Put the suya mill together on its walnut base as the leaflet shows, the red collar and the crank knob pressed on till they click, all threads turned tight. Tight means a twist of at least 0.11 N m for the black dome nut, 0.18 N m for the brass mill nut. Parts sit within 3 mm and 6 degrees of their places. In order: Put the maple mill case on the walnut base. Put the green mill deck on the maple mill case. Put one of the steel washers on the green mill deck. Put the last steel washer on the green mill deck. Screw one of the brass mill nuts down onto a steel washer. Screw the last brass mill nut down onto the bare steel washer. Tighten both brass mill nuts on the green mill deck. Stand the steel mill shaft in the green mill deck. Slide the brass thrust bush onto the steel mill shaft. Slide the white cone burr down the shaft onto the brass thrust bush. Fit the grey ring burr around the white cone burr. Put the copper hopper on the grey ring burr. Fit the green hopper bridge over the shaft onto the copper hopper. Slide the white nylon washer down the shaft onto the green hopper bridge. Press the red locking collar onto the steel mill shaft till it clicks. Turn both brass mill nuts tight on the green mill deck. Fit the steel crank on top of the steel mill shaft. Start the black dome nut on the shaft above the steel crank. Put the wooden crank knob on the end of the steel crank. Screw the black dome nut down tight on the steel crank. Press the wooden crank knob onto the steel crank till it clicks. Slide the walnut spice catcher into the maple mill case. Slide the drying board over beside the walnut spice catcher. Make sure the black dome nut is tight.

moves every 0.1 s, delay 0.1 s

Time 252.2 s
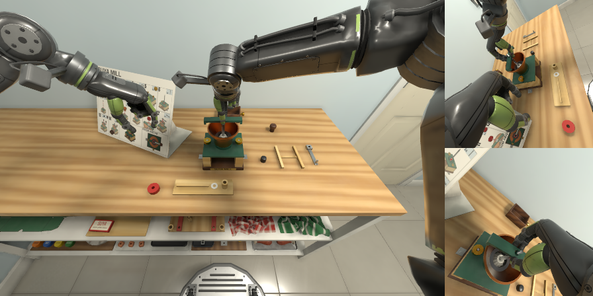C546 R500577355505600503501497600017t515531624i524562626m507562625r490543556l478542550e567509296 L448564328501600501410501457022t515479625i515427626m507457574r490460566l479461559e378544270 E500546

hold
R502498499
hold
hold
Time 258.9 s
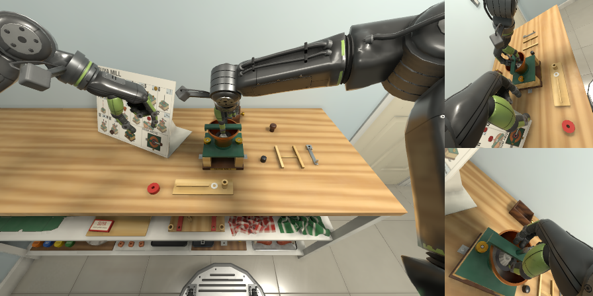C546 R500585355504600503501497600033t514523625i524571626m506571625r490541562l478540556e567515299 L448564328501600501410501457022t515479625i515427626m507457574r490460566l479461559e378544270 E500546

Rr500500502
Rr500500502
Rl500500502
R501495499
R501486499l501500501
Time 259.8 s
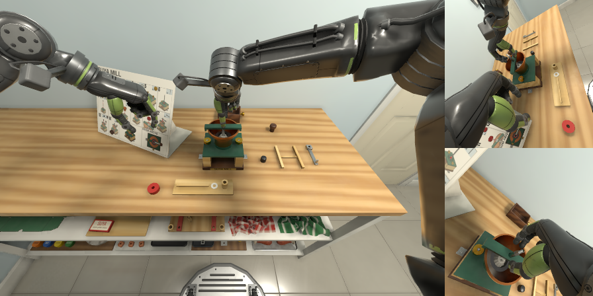C546 R501577355504600503501497600033t514523625i524571626m506571625r490540566l479539560e568512298 L448564328501600501410501457022t515479625i515427626m507457574r490460566l479461559e378544270 E500546

hold
hold
hold
Ri500501500m500499500
Rt501493501i499509502m499493496
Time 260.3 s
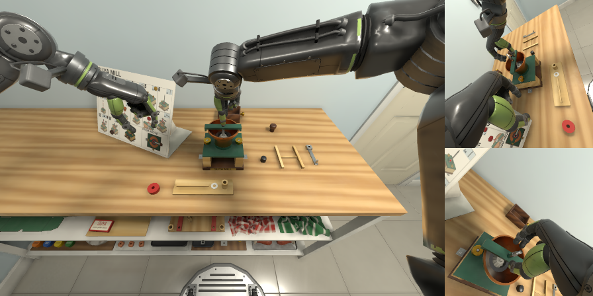C546 R501576355504600503501497600033t514523625i524571626m506571625r490540566l479539560e568511297 L448564328501600500410501457022t515479625i515427626m507457574r490460566l479461559e378544270 E500546

Rt500481502i496522502m499478480
Rt501471500i494529499m499476463
Rt500473497i494524496m500485462
Ri497513496m500496475
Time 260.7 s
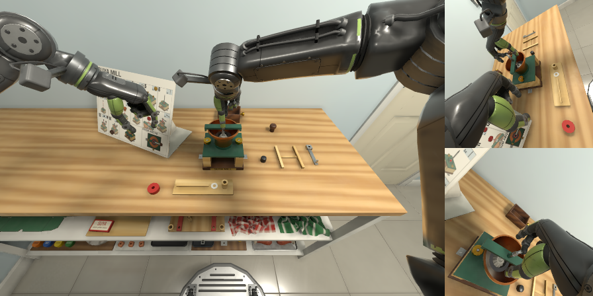C546 R500576355504600503501497600052t515504626i520593628m505548603r490540566l479539560e568511297 L448564328501600501410501457022t515479625i515427626m507457574r490460566l479461559e378544270 E500546

Ri497505498m501499488
Ri498502499m501499494
Rm501499496
hold
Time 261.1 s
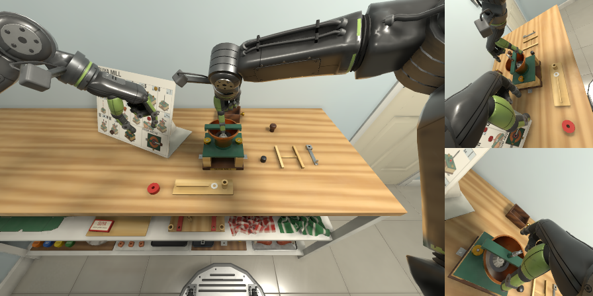C546 R500576355504600503501497600071t515488623i516604624m506544577r490540566l479539560e568511297 L448564328501600501410501457022t515479625i515427626m507457574r490460566l479461559e378544270 E500546

hold
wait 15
R500488494500497500500t500507501i499497501
R499477488499493500500t501516501i500488501
R497477478499490501500t500515499i500488501
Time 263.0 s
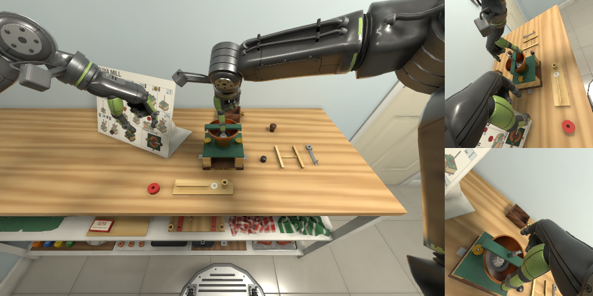C546 R500574354504600503499497600069t515490623i515603625m506543574r490540566l479539560e569510296 L448564328501600500410501457022t515479625i515427626m507457574r490460566l479461559e378544270 E500546

R495484468499487501500t500512494i500490496
R493490461499486501500t500512486i500491488e514492489
R492498458499485501500t501510485i501489483e513493490
R493509460499485501500t501511489i501490487
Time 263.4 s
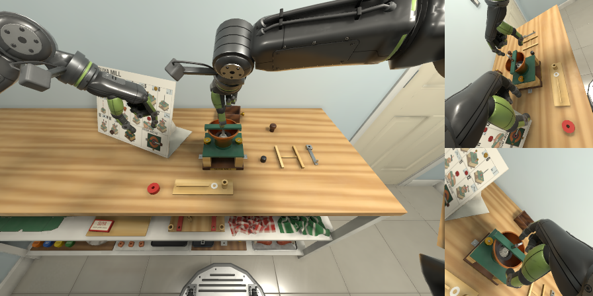C546 R498567342502600502481498598040t515510618i515585621m506543574r490540566l479539560e575507292 L448564328501600501410501457022t515479625i515427626m507457574r490460566l479461559e378544270 E500546

R494520464499485501500t501510495i501490494
R495529469498485501500t499500500i499500501
R496534472498486501500t500505498i501495498m500500498r500500498l500500498
R497539478499490501500t500502499i500496499m499500500r499500500l500501500e499515511
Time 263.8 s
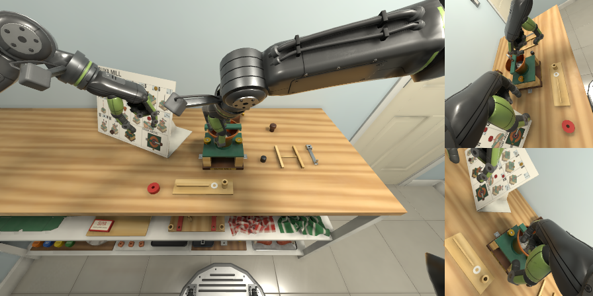C546 R494575326501600501459499591023t516521607i516574609m506543574r490540566l479539560e579509292 L448564328501600501410501457022t515479625i515427626m507457574r490460566l479461559e378544270 E500546

R498542484500494501500t501503499i501496499m500500501r500500501l500500501e494515512
R499544490m500500501r500500501l500500501
R500543495i501496499
R501539499t500505498i501492497m500500497r500500497l500500497
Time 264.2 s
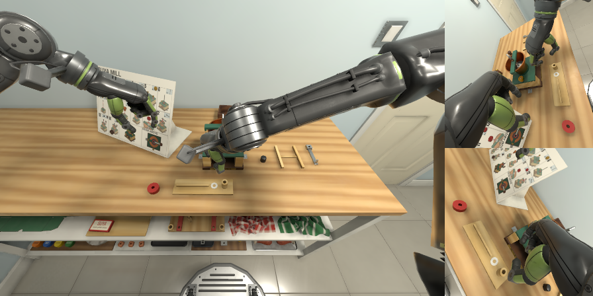C546 R493594319499600501449499586019t517523606i517570608m506543574r490540566l479539560e578516298 L448564328501600501410501457022t515479625i515427626m507457574r490460566l479461559e378544270 E500546

R502535500t500501500i500501500m500501500r499500500l501500500
R502530499500500500500m500500501r500500501e493519510
R501524498
R501519499
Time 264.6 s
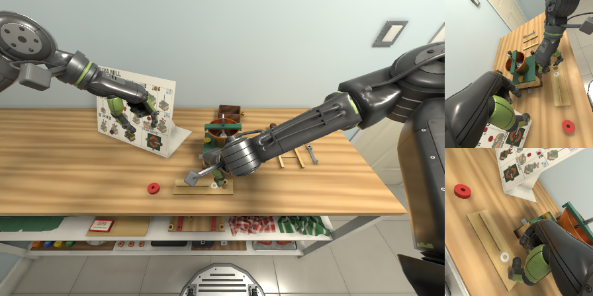C546 R493610318499600500449500586016t517525606i517569607m506544574r490540566l479539559e575526303 L448564328501600500410501457022t515479625i515427626m507457574r490460566l479461559e378544270 E500546

R501515500
R501507500
R501501499
hold
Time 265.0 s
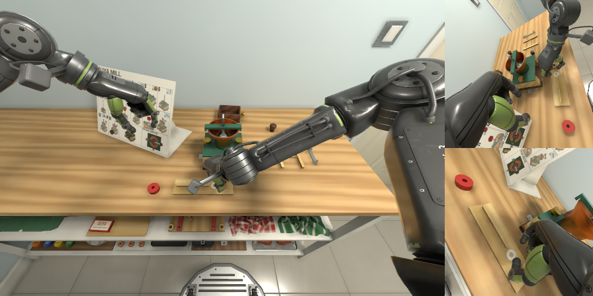C546 R493616319499600500450499586018t517524606i517570607m506543575r490540566l479539560e574532306 L448564328501600501410501457022t515479625i515427626m507457574r490460566l479461559e378544270 E500546

hold
R501510499
R501520499
R502520500
R502514500e497510503
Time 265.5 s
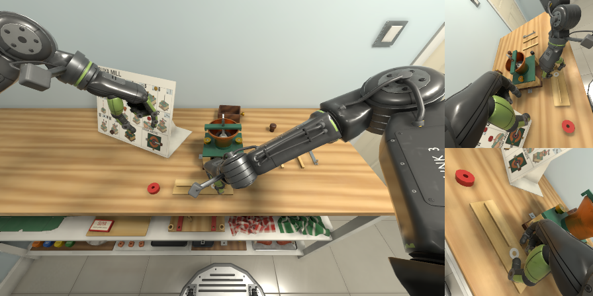C546 R493621319500600500449499586018t517524606i517570608m506543575r490540566l479539560e573536307 L448564328501600501410501457022t515479625i515427626m507457574r490460566l479461559e378544270 E500546

R501507499
hold
hold
Ri499500501
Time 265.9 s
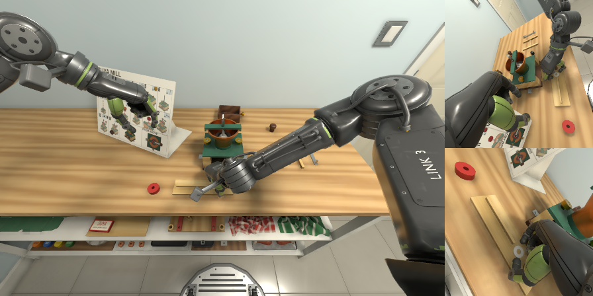C546 R493625319499600501450499586018t517524606i517570607m506543575r490540566l479539560e572538308 L448564328501600501410501457022t515479625i515427626m507457574r490460566l479461559e378544270 E500546

Rt501505501i500496501
hold
Rt501504500i501496500
Ri500495500
hold
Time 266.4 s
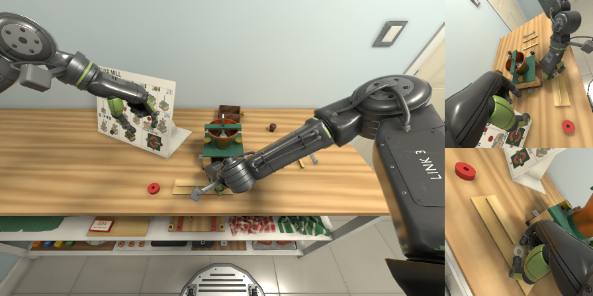C546 R493625319499600501450499586012t517528606i517567607m506543575r490540566l479539560e572538308 L448564328501600501410501457022t515479625i515427626m507457574r490460566l479461559e378544270 E500546

Rt500502501i500496501
Ri500496501
Rt500503500i500496500
Rt500501499i500499499m500500499r500500499
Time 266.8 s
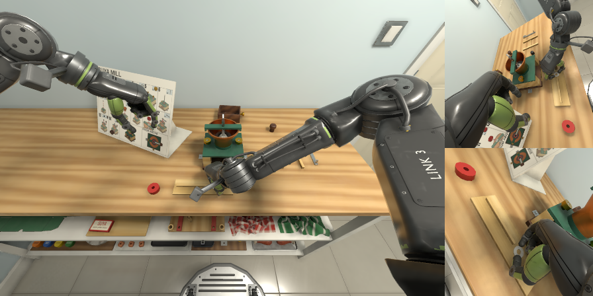C546 R493625319499600501450499586009t517529607i518563608m506543574r490540566l479539560e572538308 L448564328501600501410501457022t515479625i515427626m507457574r490460566l479461559e378544270 E500546

Rt500503498i500497498m500500497r500500497l500500498
Rl500500497
Ri501495499m500500497r500500497
Rm500500497r500500497l501500497
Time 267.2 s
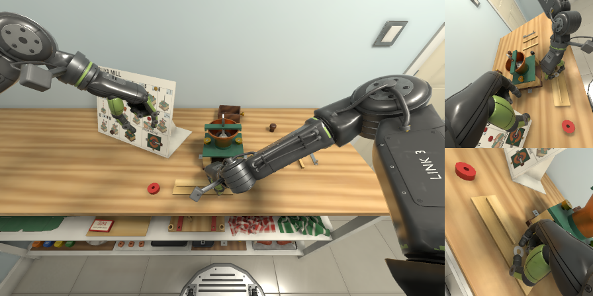C546 R493625319499600501449499586008t517530606i518563607m506543572r490540564l479539558e572538308 L448564328501600501410501457022t515479625i515427626m507457574r490460566l479461559e378544270 E500546

hold
Rt500503499m500500497r500500497l500501498
R501499499
R501486499m500500497r500501498l500501498
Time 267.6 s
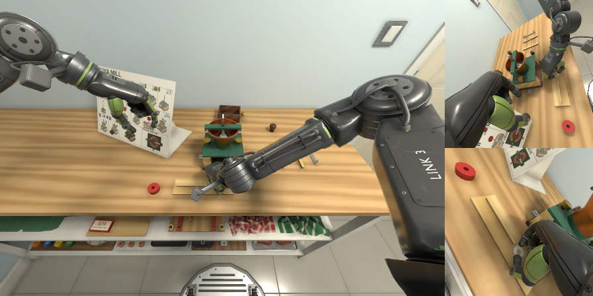C546 R493625319499600501450499586008t518530606i518563608m506543569r490540561l479539555e572538308 L448564328501600501410501457022t515479625i515427626m507457574r490460566l479461559e378544270 E500546

R501471499
R501461499500502500500e504470490
R501458498500504500500m500501498r499501498l500501499e502467488
R501457499500505500500e503468487
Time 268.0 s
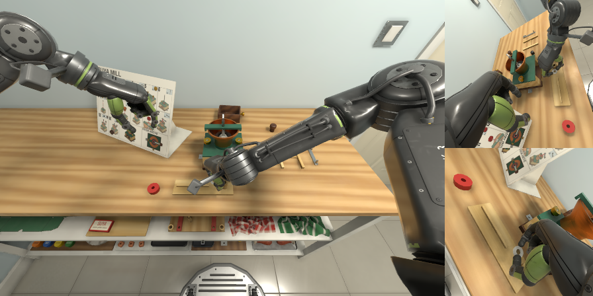C546 R493614319499600500451499587008t518530607i518563608m506543566r490541559l479540553e574530305 L448564328501600500410501457022t515479625i515427626m507457574r490460566l479461559e378544270 E500546

R501456502500505501500e505472486
R502457506499504501500e507475486
R504459510499504500500
R505461515500504500500
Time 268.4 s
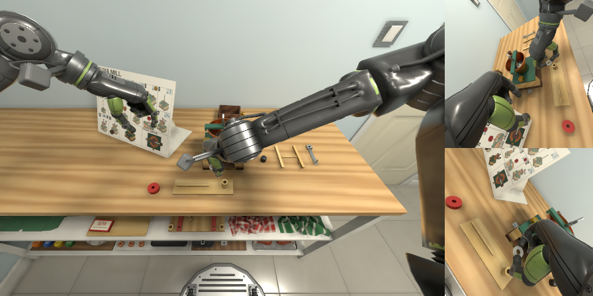C546 R493596320499600500457499590009t518530607i518563608m506544564r490542557l478541552e577517299 L448564328501600500410501457022t515479625i515427626m507457574r490460566l479461559e378544270 E500546

R505462518500504500500
R505464521500505500500
R507466524500505500500
R508470528500505501500e502495495
